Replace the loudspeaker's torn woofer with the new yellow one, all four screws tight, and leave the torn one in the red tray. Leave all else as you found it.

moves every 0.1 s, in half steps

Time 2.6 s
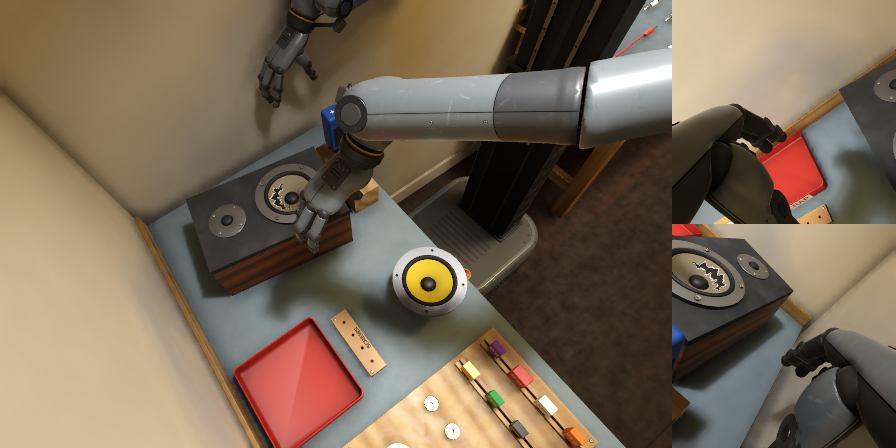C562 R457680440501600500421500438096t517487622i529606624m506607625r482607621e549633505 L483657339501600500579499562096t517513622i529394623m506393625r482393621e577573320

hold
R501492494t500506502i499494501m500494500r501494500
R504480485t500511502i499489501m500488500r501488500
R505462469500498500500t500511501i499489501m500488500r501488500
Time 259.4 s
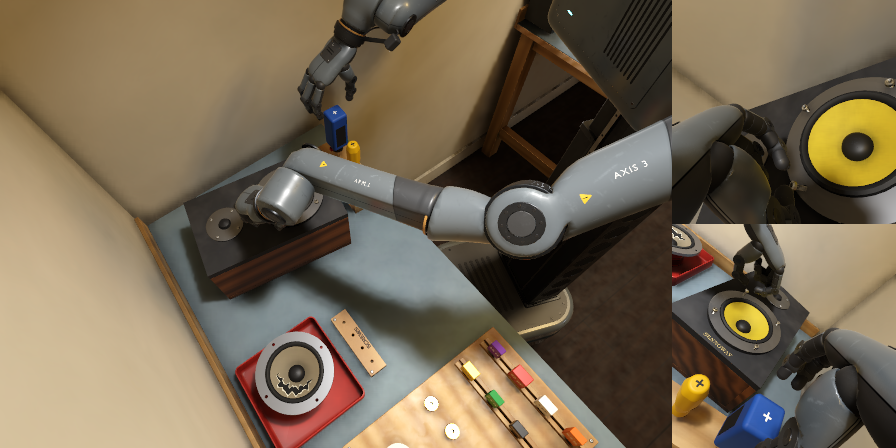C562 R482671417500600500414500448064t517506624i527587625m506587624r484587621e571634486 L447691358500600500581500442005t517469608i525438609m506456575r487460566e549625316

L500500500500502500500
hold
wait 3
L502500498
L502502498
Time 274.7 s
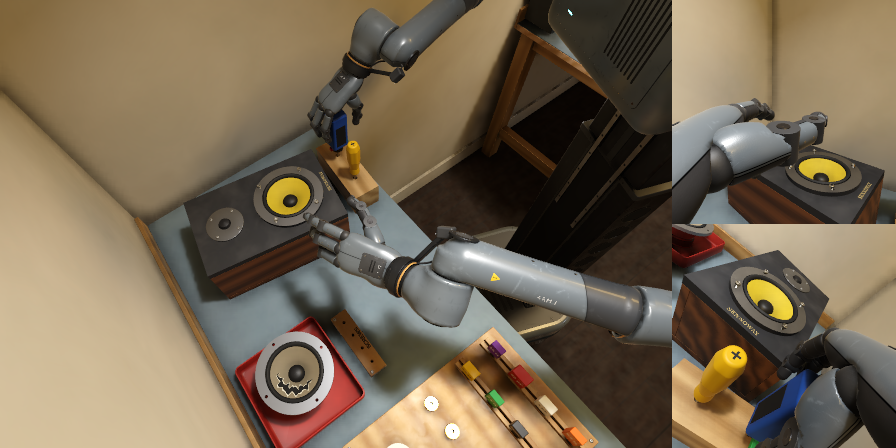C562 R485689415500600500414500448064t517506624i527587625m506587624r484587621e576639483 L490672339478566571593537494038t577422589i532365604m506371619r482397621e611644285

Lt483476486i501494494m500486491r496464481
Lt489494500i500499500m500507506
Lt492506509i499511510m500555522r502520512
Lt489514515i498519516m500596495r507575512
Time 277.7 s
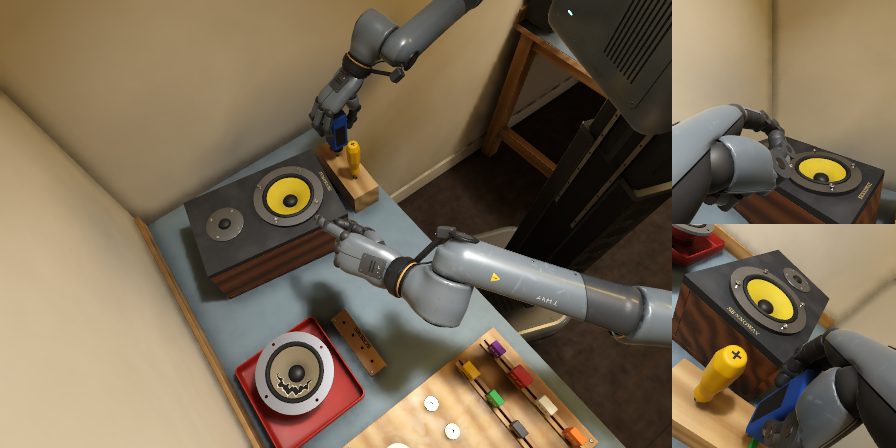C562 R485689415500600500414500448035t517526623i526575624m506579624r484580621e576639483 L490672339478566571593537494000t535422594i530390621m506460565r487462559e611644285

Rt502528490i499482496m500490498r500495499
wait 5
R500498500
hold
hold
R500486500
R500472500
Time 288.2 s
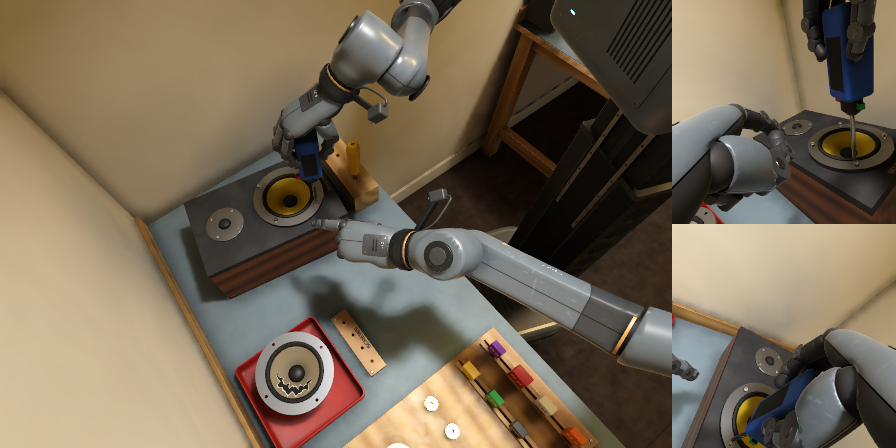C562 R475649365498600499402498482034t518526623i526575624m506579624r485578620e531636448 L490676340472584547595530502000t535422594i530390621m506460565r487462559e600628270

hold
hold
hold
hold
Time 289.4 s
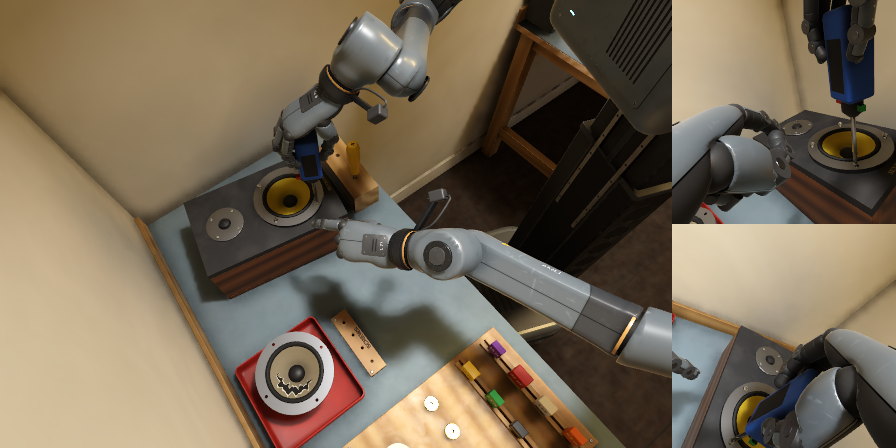C562 R475650365498600499402498482034t519526623i526575624m506578624r485578620e531636448 L490676340472584547595530502000t535422594i530390621m506460565r487462559e600628270

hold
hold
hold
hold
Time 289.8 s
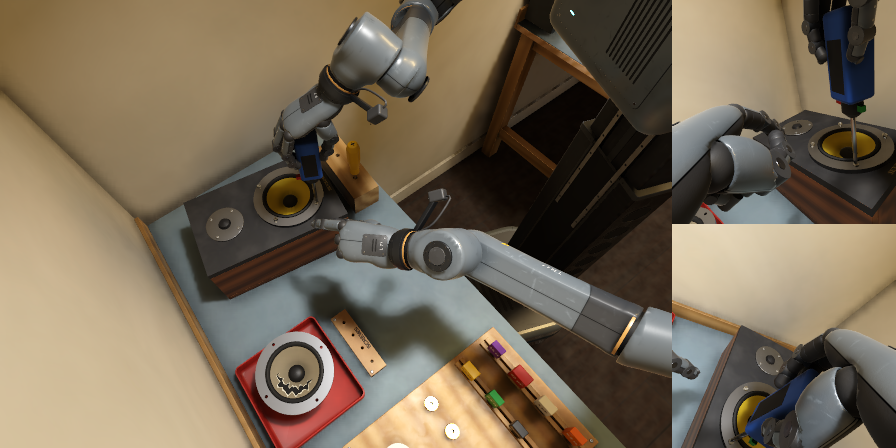C562 R475650365498600499402498482034t519526623i526575624m506578624r485578620e531636448 L490676340472584547595530502000t535422594i530390621m506460565r487462559e600628270

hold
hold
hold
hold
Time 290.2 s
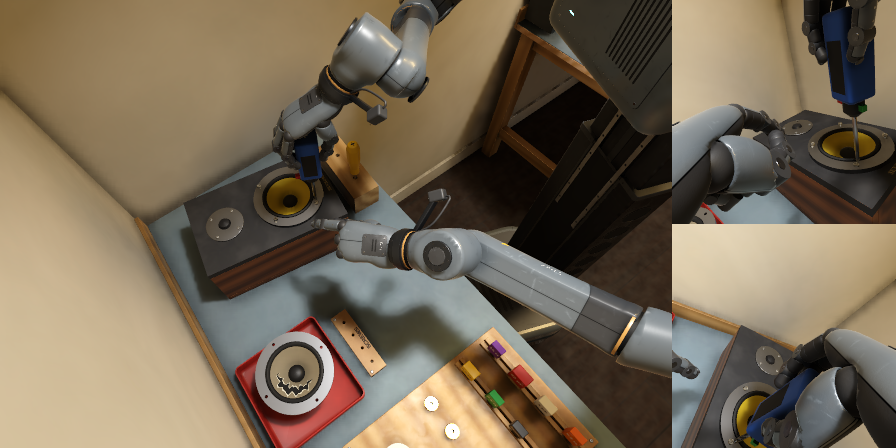C562 R475650365498600499402498482034t519526623i526575624m506578624r485578620e531636448 L490676340472584547595530502000t535422594i530390621m506460565r487462559e600628269

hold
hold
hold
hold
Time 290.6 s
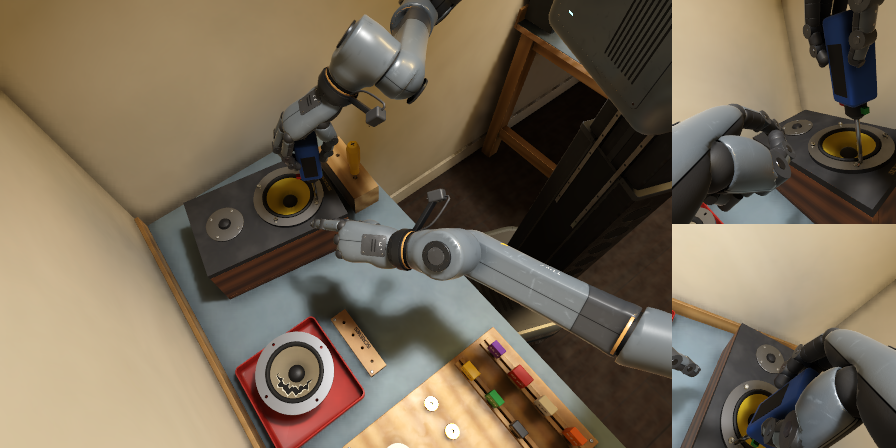C562 R474651365499600500402499482034t519526623i526575624m506578624r485578620e531636448 L489676340473584547595530502000t535422594i530390621m506460565r487462559e600628269

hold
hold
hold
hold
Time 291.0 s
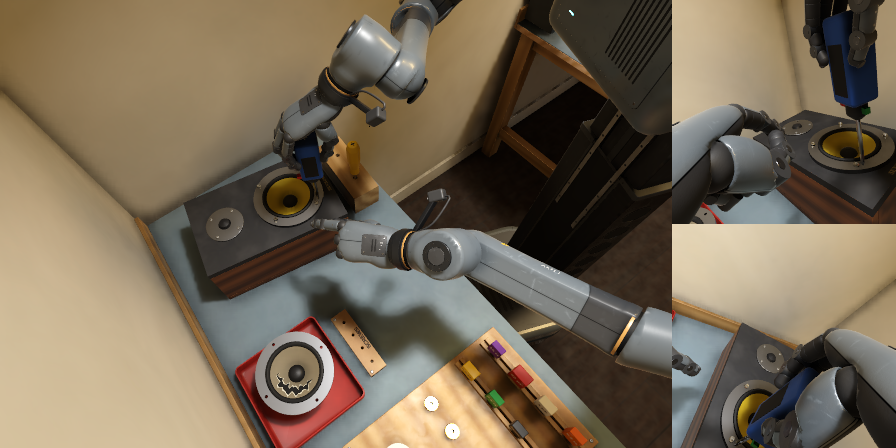C562 R475651365499600500402499482034t519526623i526575624m506578624r485578620e531636448 L489676340472584547595530502000t535422594i530390621m506460565r487462559e600628269

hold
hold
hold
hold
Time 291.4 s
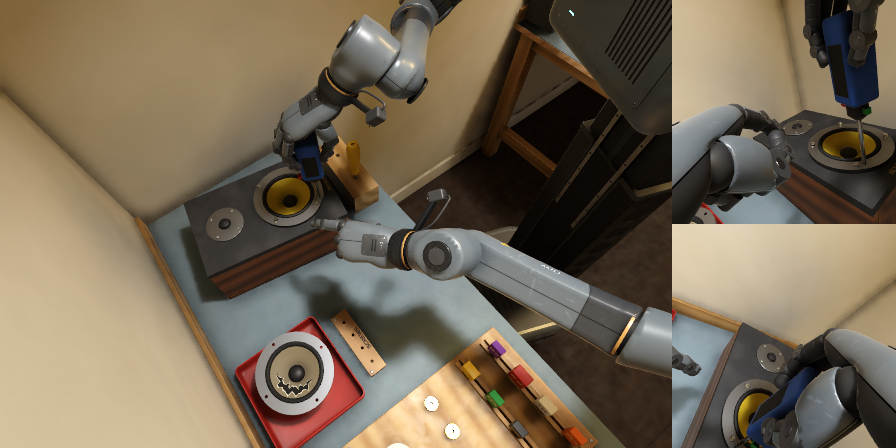C562 R475651365499600500402499482034t519527623i526575624m506579624r485578620e531636448 L489676340472584547595530502000t535422594i530390621m506460565r487462559e600628269

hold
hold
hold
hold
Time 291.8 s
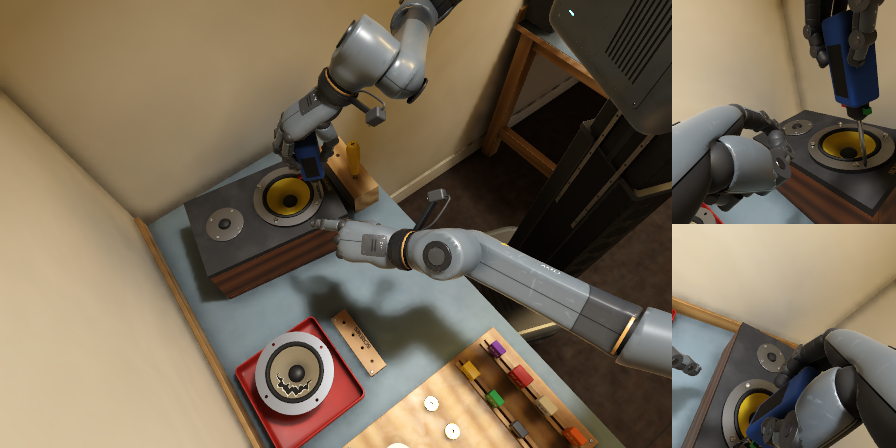C562 R475651365500600500402500482034t519527623i526575624m506579624r485578620e531636448 L489676340472584547595530502000t535422594i530390621m506460565r487462559e600628269

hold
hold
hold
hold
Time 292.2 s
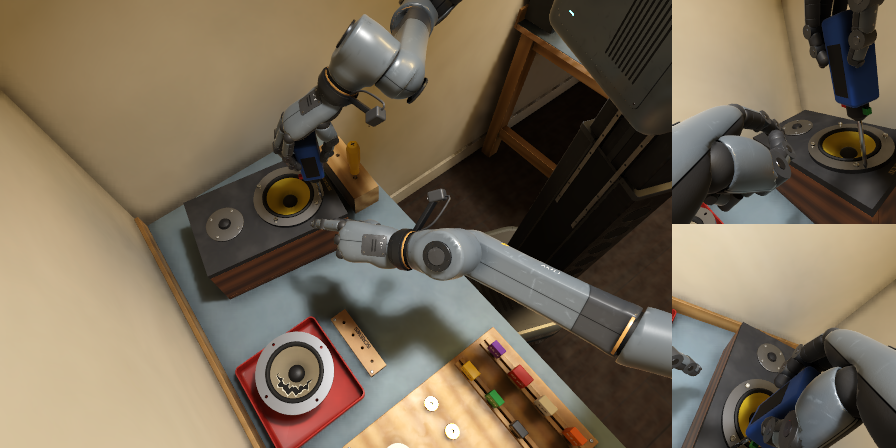C562 R475651365500600500402500482034t519527623i526575624m506579624r485578620e531636448 L489676340472584547595530502000t535422594i530390621m506460565r487462559e600628269

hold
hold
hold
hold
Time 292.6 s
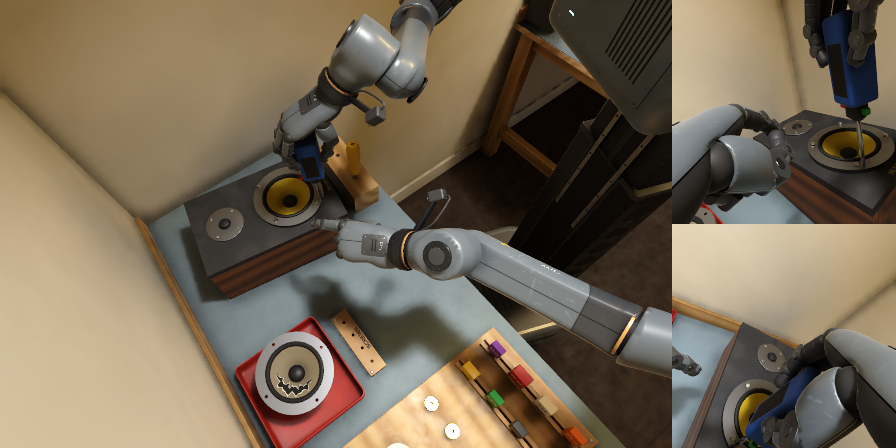C562 R475651365500600500402500482034t519527622i526575624m506579624r485578620e531636448 L489676340472584547595530502000t535422594i530390621m506460565r487462559e600628269

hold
Rt500527490r500496500
hold
hold
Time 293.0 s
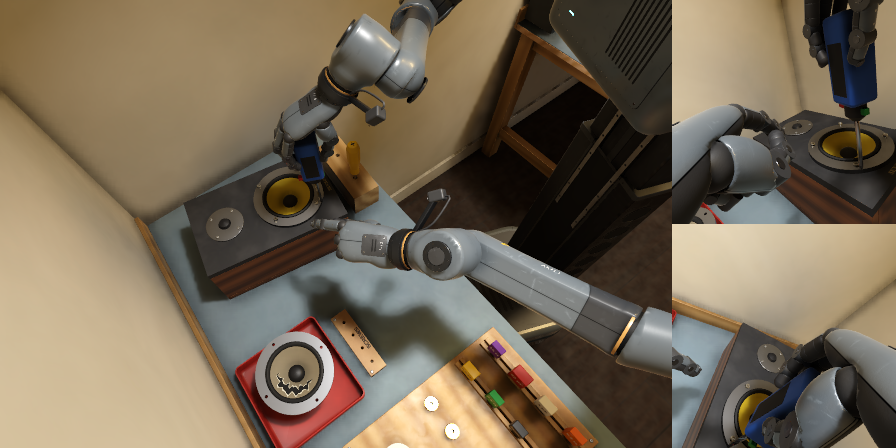C562 R475651365500600500402500482034t518527622i526575624m506579624r485579621e531636448 L489676340472584547595530502000t535422594i530390621m506460565r487462559e600628269

hold
hold
hold
hold
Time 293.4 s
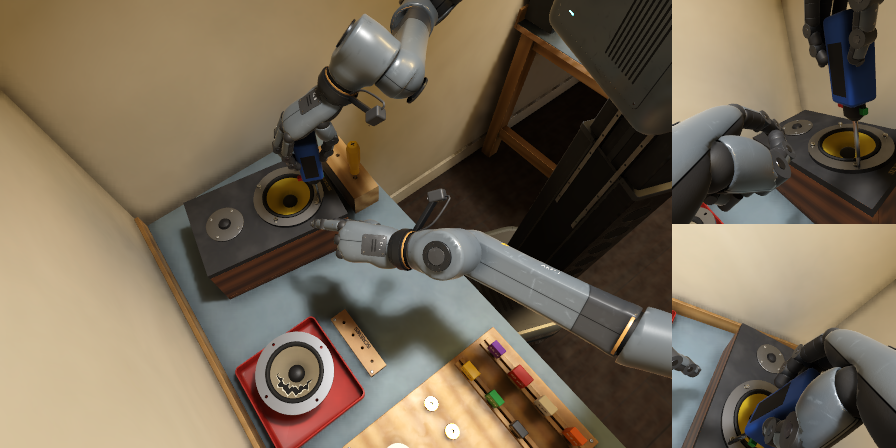C562 R475651365499600500402499482034t518527622i526575624m506579624r485579621e531636448 L489676340472584547595530502000t535422594i530390621m506460565r487462559e600628269

hold
hold
hold
hold
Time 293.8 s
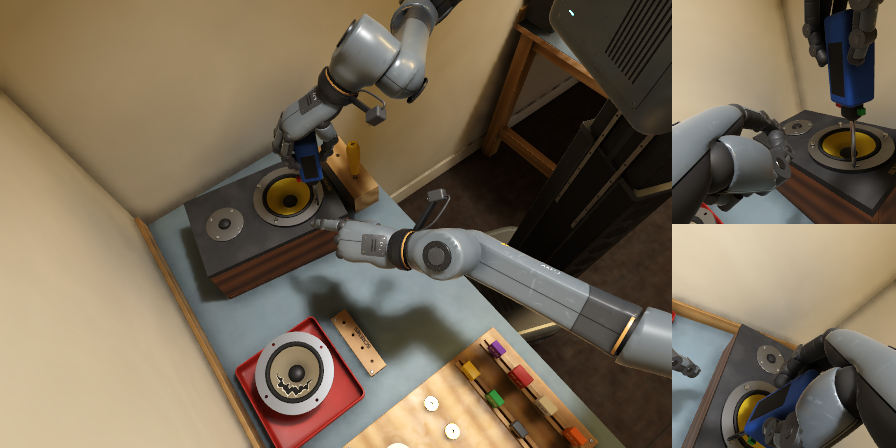C562 R474651365499600499402499482034t518527622i526575624m506579624r485579621e531636448 L489676340472584547595530502000t535422594i530390621m506460565r487462559e600628269

hold
hold
hold
Rt503528491
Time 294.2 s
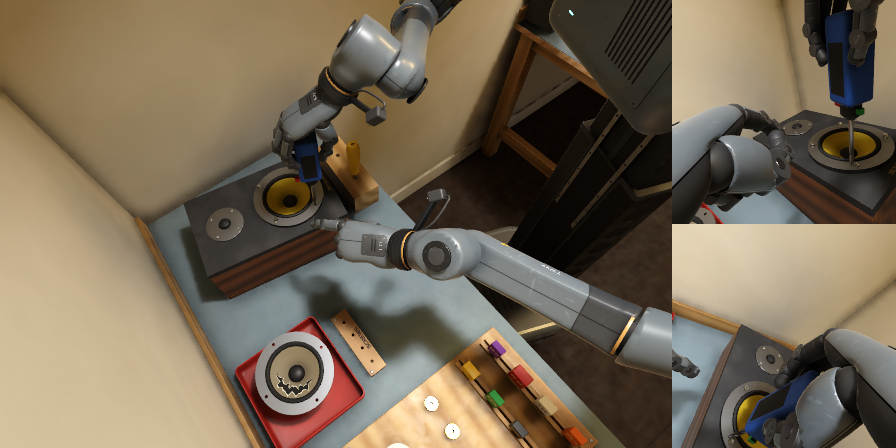C562 R474651365498600499402498482034t517527622i526575624m506579624r485579621e532636448 L489676340473584547595530502000t535422594i530390621m506460565r487462559e600628269

hold
hold
hold
hold
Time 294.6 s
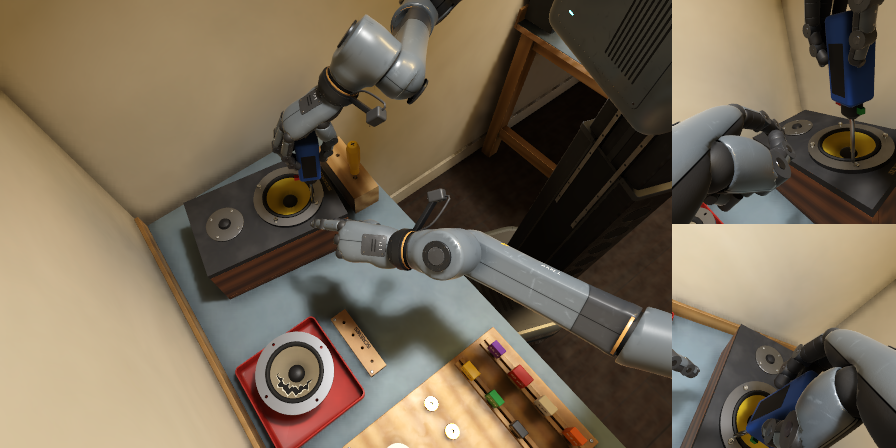C562 R474651365498600500402498482034t518526623i526574624m506578624r485578621e532636448 L489676340473584547595530502000t535422594i530390621m506460565r487462559e600628269

hold
hold
hold
hold
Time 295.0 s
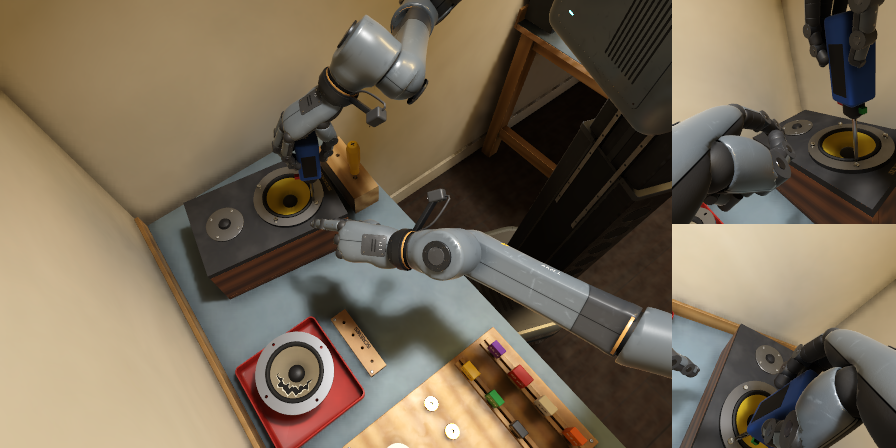C562 R474651365498600500402498482034t518526623i526574624m506578624r485578621e532636448 L489676340473584547595530502000t535422594i530390621m506460565r487462559e600628269

hold
hold
hold
Rt503529490i499484497
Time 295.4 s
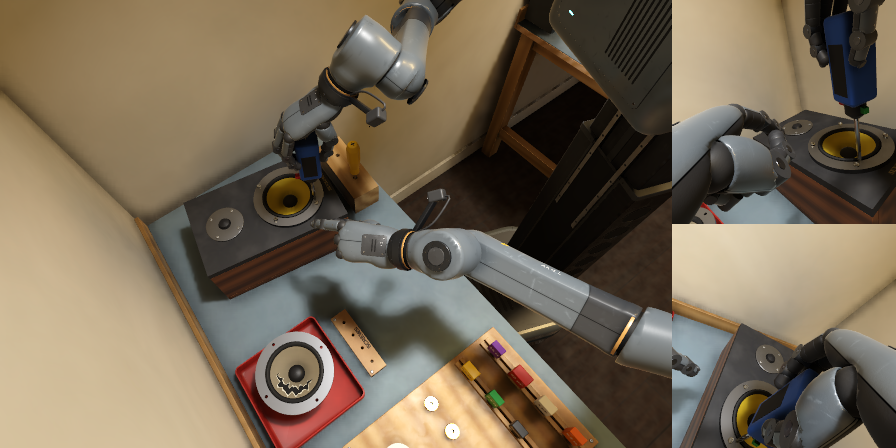C562 R474651365498600500402498482034t518526623i526574624m506578624r485578621e531636448 L489676340472584547595530502000t535422594i530390621m506460565r487462559e600628269

hold
hold
hold
hold
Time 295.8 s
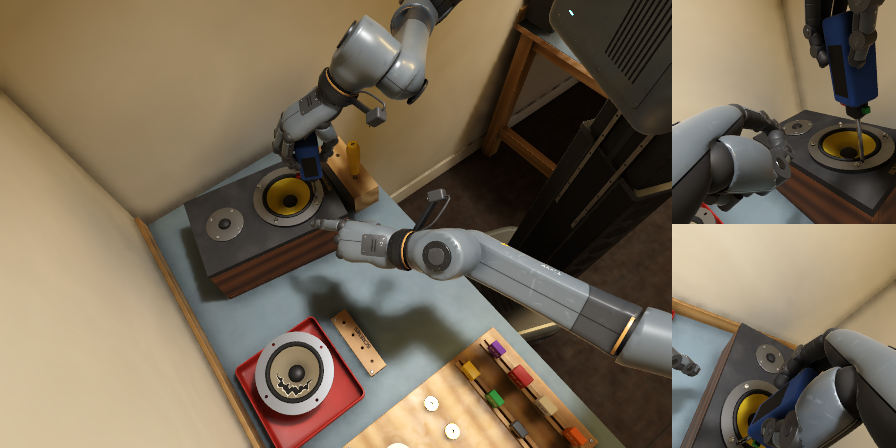C562 R475651365499600500402499482034t518526623i526575625m506578624r485578621e531636448 L489676340472584547595530502000t535422594i530390621m506460565r487462559e600628269

hold
hold
hold
hold
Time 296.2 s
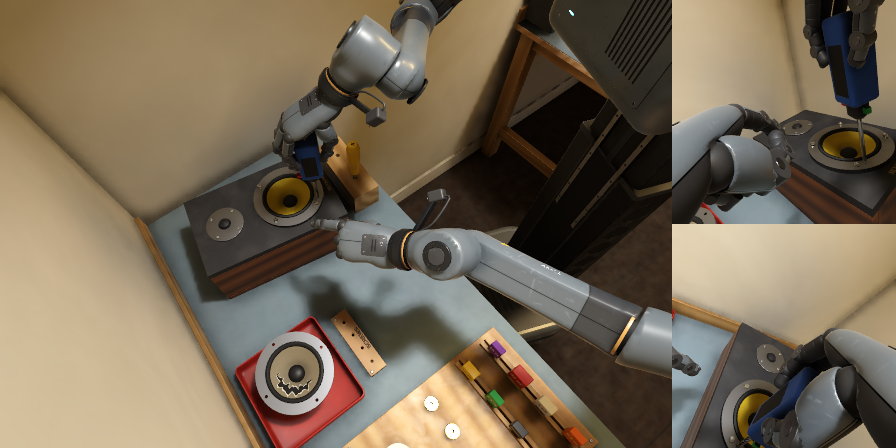C562 R475651365499600500402499482034t519526623i526575625m506578624r485578621e531636448 L489676340472584547595530502000t535422594i530390621m506460565r487462559e600628269

hold
hold
hold
hold
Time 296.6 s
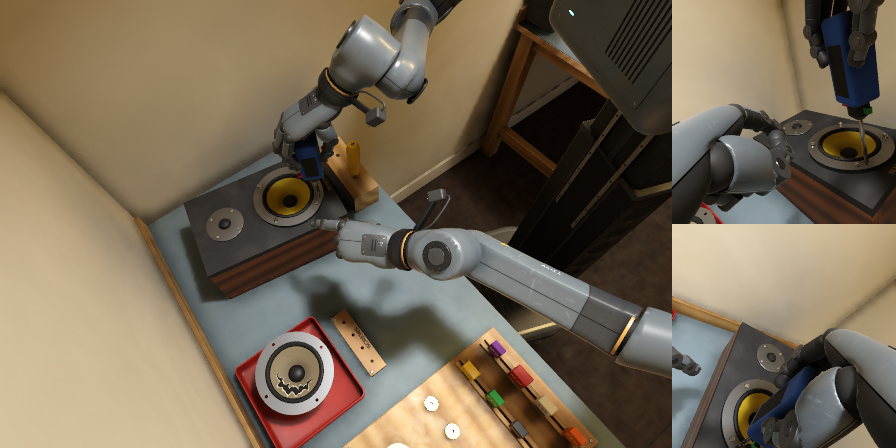C562 R475651365499600500402499482034t519527623i526575625m506579624r485578621e531636448 L489676340472584547595530502000t535422594i530390621m506460565r487462559e600628269

hold
hold
hold
hold
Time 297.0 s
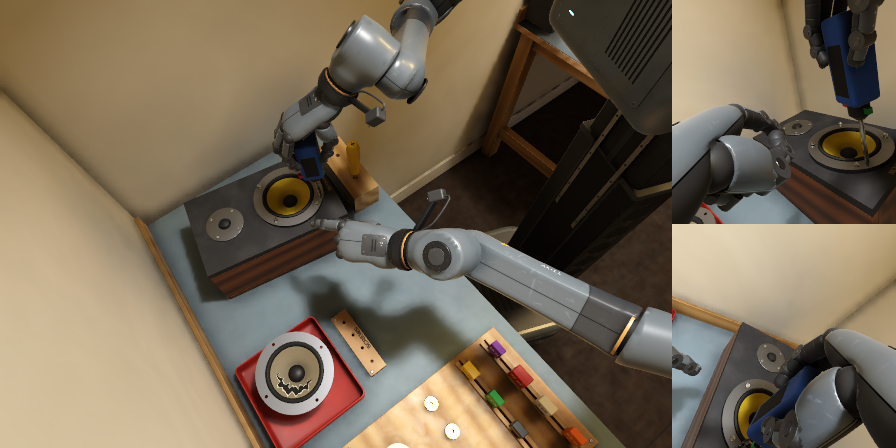C562 R475651365499600500402499482034t519527623i526575625m506579624r485578621e531636448 L489676340472584547595530502000t535422594i530390621m506460565r487462559e600628269

hold
hold
Ri499482495r500495499
hold
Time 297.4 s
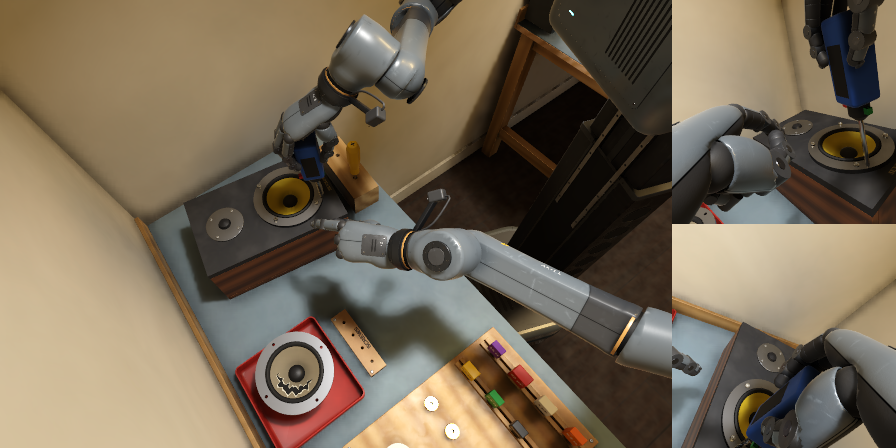C562 R475651365500600500402500482034t519527623i526575625m506579624r485578621e531636448 L489676340472584547595530502000t535422594i530390621m506460565r487462559e600628269

hold
hold
hold
hold
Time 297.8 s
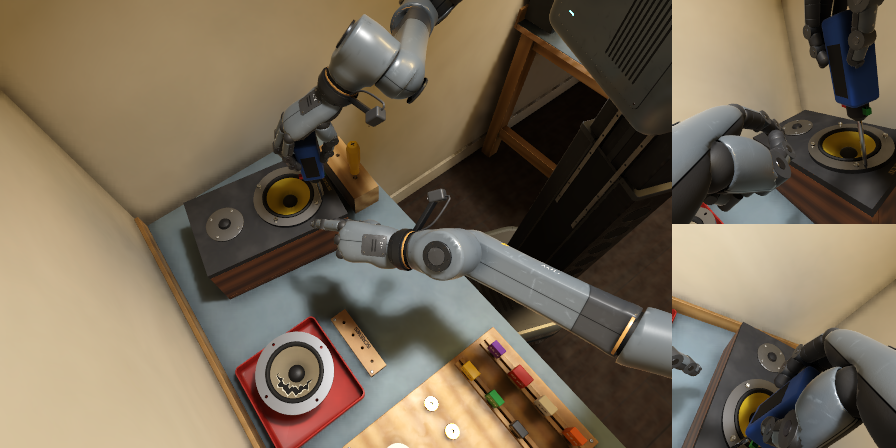C562 R475651365500600500402500482034t519527623i526575624m506579624r485578620e531636448 L489676340472584547595530502000t535422594i530390621m506460565r487462559e600628269

hold
hold
hold
hold
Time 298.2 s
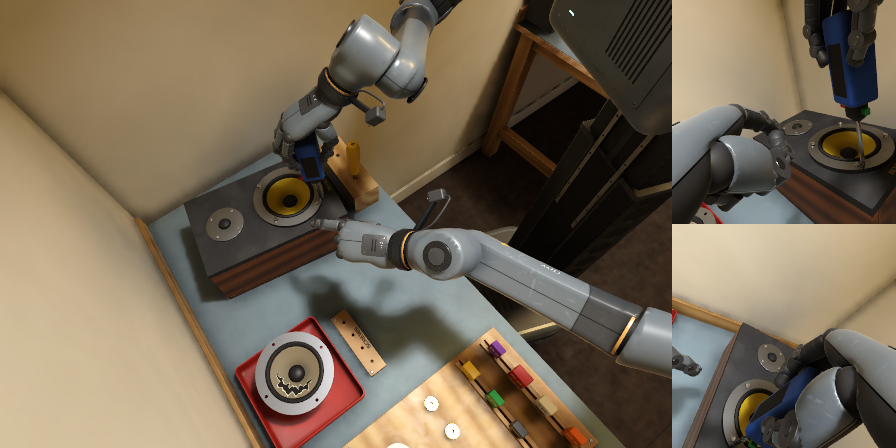C562 R475651365500600500402500482034t519527623i526575624m506579624r485578620e531636448 L489676340472584547595530502000t535422594i530390621m506460565r487462559e600628269

hold
Rt500527490i499482496
hold
hold
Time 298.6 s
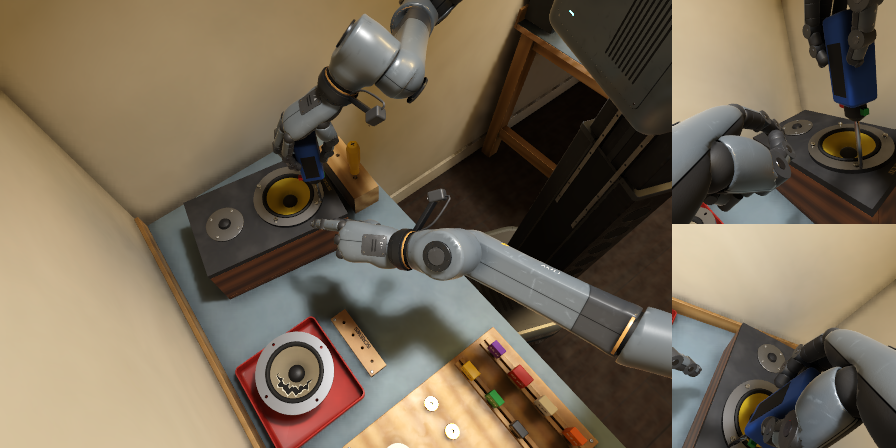C562 R475651365500600500402500482034t519527622i526575624m506579624r485578621e531636448 L489676340472584547595530502000t535422594i530390621m506460565r487462559e600628269

hold
hold
hold
hold
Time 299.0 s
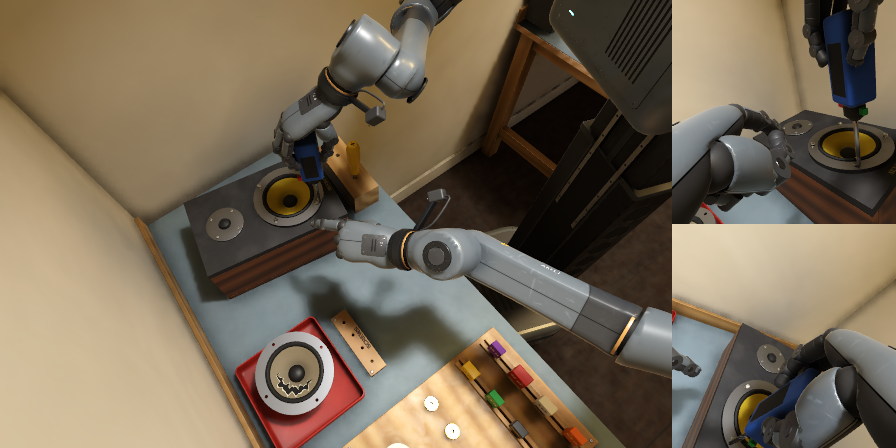C562 R475651365499600499402499482034t519527622i526575624m506579624r485578621e531636448 L489676340472584547595530502000t535422594i530390621m506460565r487462559e600628269

hold
hold
hold
hold
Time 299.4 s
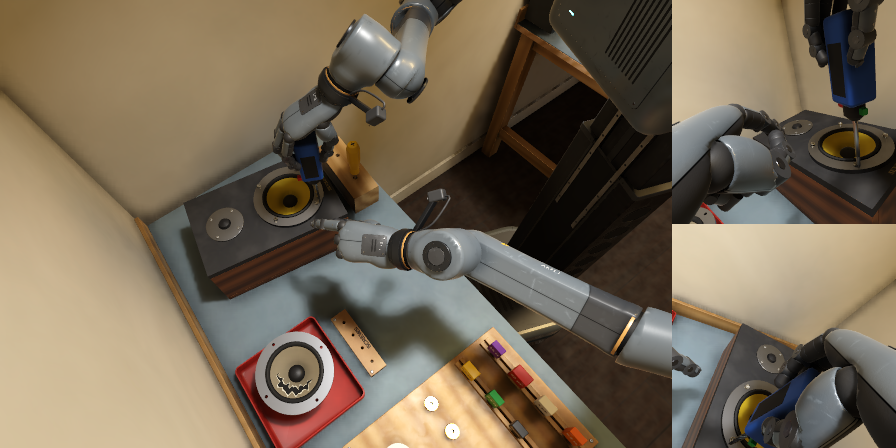C562 R475651365499600499402499482034t519527622i526575624m506579624r485578621e531636448 L489676340472584547595530502000t535422594i530390621m506460565r487462559e600628269

hold
hold
R499502504
R499488504
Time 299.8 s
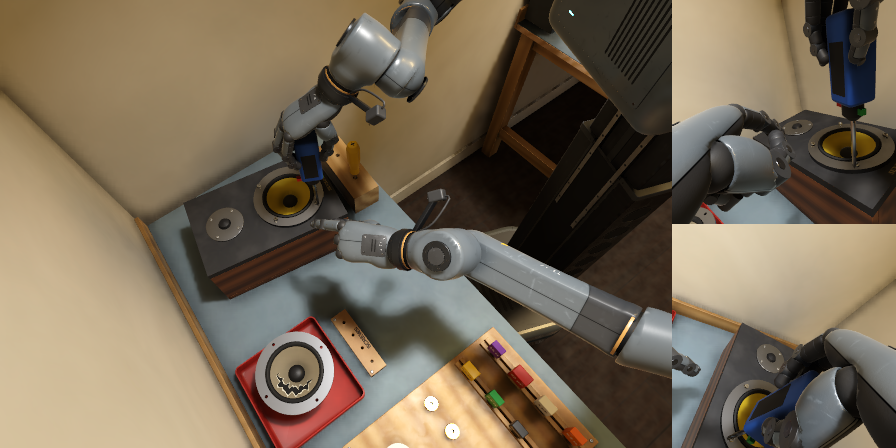C562 R475651365500600500402500482034t518527623i526575624m506579624r485578621e531636448 L489676340473584547595530502000t535422594i530390621m506460565r487462559e600628269

R496476503e489488498
R498468500e487486496
R502476500e491492497
hold
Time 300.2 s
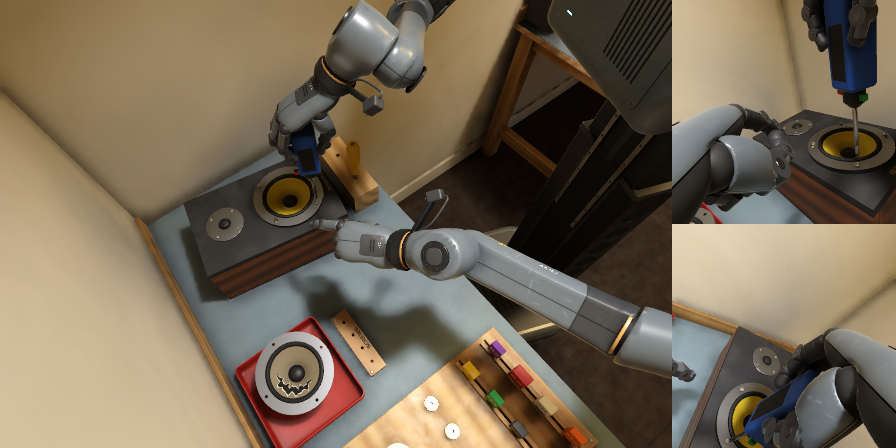C562 R474646365500600500402500482034t518527623i526574624m506579624r485578621e530634448 L489676340473584547595530502000t535422594i530390621m506460565r487462559e600628270

hold
hold
hold
hold
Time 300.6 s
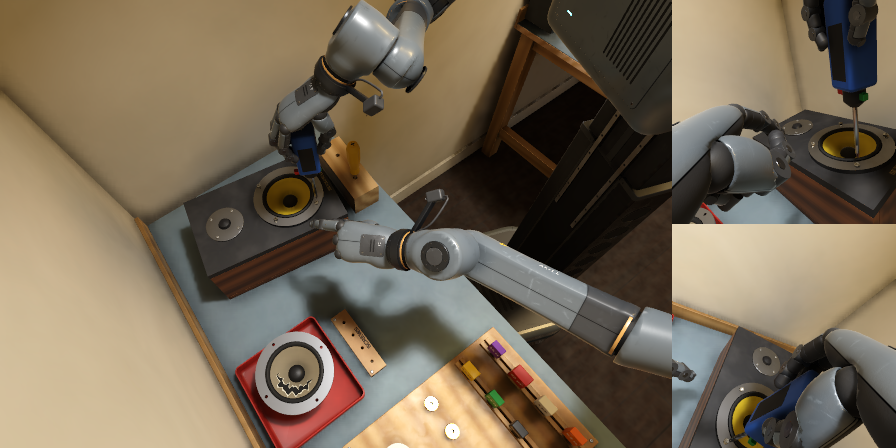C562 R474646365500600500402500482034t518527623i526574624m506579624r485578621e529634448 L489676340473584547595530502000t535422594i530390621m506460565r487462559e600628270

R502502500
R502506500
R500510500
R498510500
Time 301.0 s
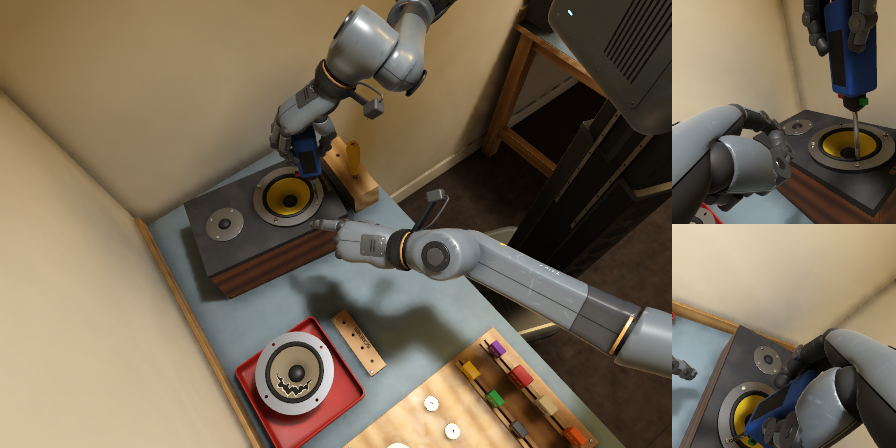C562 R474648365500600500402500482034t518527623i526574624m506579624r485578621e530634448 L489676340473584547595530502000t535422594i530390621m506460565r487462559e600628270

hold
hold
hold
R502498498
hold
